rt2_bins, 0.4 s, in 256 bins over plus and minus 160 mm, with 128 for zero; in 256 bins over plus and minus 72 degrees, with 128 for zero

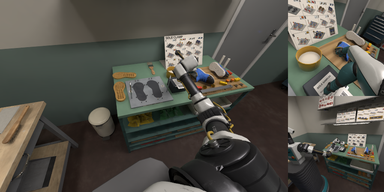R 515 -644 147, 40 -7 -91, 15 -98 14, 96, tips 15 -12 123, 23 106 124, 7 106 126, -10 40 66, -21 39 60. Base. Head -30 45. Camera 78 -47 601, 59 -35 -73, -50 -87 1

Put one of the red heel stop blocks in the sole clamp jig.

0 121 120 124 128 133 135 51 128 139 129 129 117 129 128 118 128 128 128 128 128 128 128 128 128 128 128 128
